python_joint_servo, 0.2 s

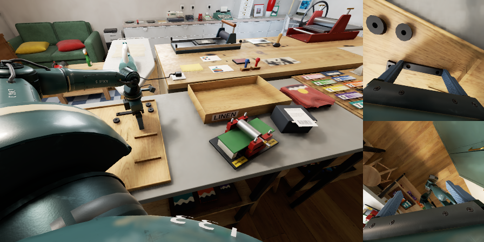R joints 128 83 -103 122 -72 109 -80, 319 -362 1094, -1 0 -100, -85 -53 1, 110. L joints 61 89 -78 90 -91 73 -24, 359 552 859, -1 1 -100, -43 -90 -1, 97. Torso joints 393. Base. Head 41 42. Camera 92 55 1328, 56 49 -67, 66 -75 0
right.servo_j([2.233, 1.448, -1.790, 2.132, -1.253, 1.909, -1.398])
right.gripper.move(0.110)
left.servo_j([1.060, 1.548, -1.370, 1.577, -1.597, 1.272, -0.411])
left.gripper.move(0.097)
torso.move(0.393)
base.move(0.000, 0.000, 0.000)
head.move(0.721, 0.735)

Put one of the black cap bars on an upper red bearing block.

left.servo_j([1.061, 1.548, -1.368, 1.577, -1.596, 1.275, -0.411])
left.gripper.move(0.089)
